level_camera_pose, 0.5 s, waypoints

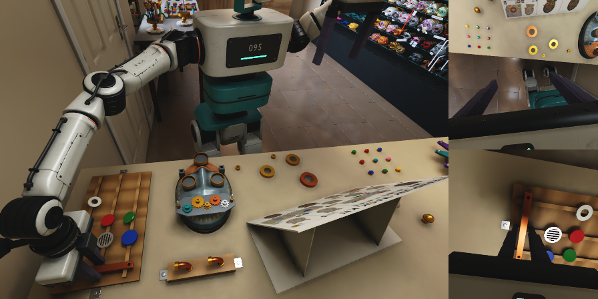R -292 581 161, 0 100 0, -16 0 99, 26. L 340 230 634, 0 100 0, -93 0 -38, 128. Base. Camera 610, 3 70 71, 100 -4 0
R427645290500600500484500599026 L585558408500600500407500462128 B500500500

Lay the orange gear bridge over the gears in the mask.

R427644290500600500484500599009
